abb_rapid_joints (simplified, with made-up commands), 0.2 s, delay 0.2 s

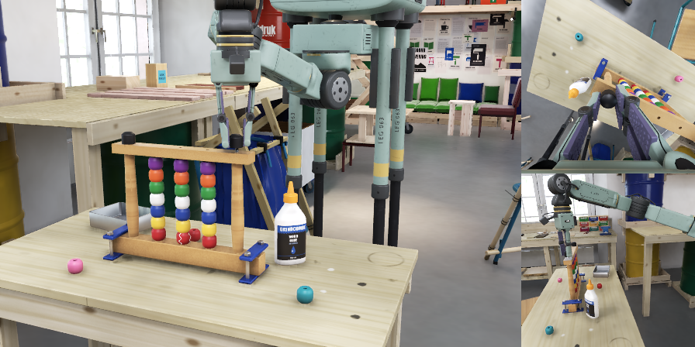R joints 23 110 -88 53 -75 103 2, 866 51 257, 0 0 -100, 49 -87 0, 24. Torso joints 611. Camera 1731 499 414, -88 -41 -23, -42 91 0
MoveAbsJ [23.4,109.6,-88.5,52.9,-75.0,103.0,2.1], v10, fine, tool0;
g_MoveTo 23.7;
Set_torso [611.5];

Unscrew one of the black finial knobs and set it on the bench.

MoveAbsJ [23.4,109.3,-87.7,53.0,-75.7,103.4,-10.7], v20, fine, tool0;
g_MoveTo 0.0;
